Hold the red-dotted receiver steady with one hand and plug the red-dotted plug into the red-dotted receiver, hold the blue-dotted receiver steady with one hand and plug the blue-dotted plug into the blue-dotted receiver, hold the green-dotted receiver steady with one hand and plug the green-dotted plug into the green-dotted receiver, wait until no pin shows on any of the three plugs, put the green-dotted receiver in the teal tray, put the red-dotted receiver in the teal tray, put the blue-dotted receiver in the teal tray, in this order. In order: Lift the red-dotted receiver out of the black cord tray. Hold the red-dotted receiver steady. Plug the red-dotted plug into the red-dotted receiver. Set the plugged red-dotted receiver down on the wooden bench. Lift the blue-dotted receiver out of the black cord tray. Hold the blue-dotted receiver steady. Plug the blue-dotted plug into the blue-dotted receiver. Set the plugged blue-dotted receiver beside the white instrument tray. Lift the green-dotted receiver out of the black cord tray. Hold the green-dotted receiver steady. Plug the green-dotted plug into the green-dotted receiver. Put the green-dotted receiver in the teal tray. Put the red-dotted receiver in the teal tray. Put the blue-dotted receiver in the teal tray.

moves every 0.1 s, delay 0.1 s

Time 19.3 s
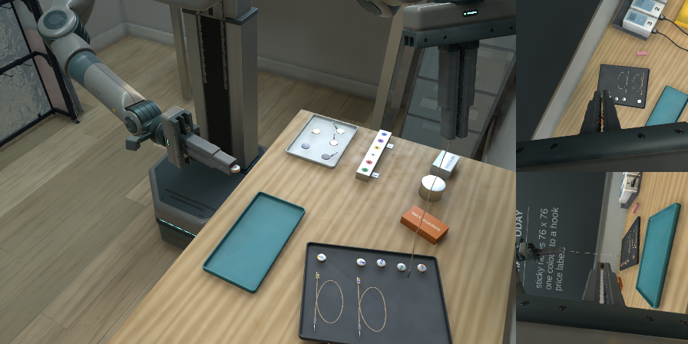C542 R489642413578500438500600500007e379616513 L570589373513594467401509486005e562570467

L503495558495473508500
L501499559494473508500
L498502559494473508500
L492506553495476507500
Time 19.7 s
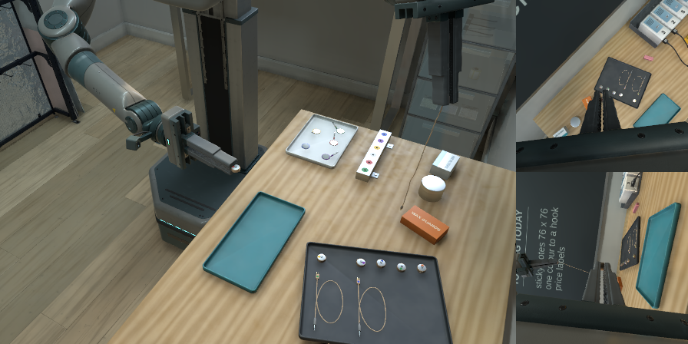C542 R489642413578500438500600500007e379616513 L571588390516592464409500458005e577572480

L484512546496478506500
L471523536499481504500
L459534527502482503500
L449542518504482503500
